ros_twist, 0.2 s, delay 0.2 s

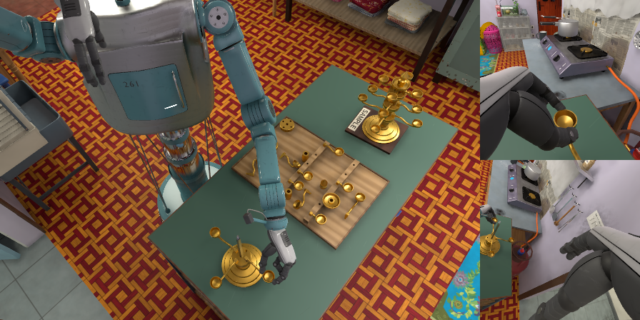R 287 -30 1455, 0 0 -100, 100 0 0, 96, tips 15 -12 123, 21 106 124, 4 106 125. L 668 265 964, 45 -51 -74, -77 -64 -3, 17, tips 15 -24 124, 15 -67 125, 6 -45 63. Base. Camera 909 209 1939, -54 3 -84, 15 99 -7

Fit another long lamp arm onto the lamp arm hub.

right_twist: {linear: {x: 0.000, y: 0.000, z: 0.000}, angular: {x: 0.00, y: 0.00, z: 0.00}}
right_gripper: {position: 0.096}
right_thumb: {thumb_x: 0.000, thumb_y: 0.000, thumb_z: 0.000}
right_index: {index_x: 0.000, index_y: 0.000, index_z: 0.000}
right_middle: {middle_x: 0.000, middle_y: 0.000, middle_z: 0.000}
left_twist: {linear: {x: 0.002, y: 0.000, z: -0.027}, angular: {x: 0.00, y: 0.00, z: 0.00}}
left_gripper: {position: 0.002}
left_thumb: {thumb_x: 0.000, thumb_y: 0.000, thumb_z: 0.000}
left_index: {index_x: 0.000, index_y: 0.000, index_z: 0.000}
left_middle: {middle_x: 0.000, middle_y: 0.000, middle_z: 0.000}
cmd_vel: {linear: {x: 0.000, y: 0.000}, angular: {z: 0.00}}
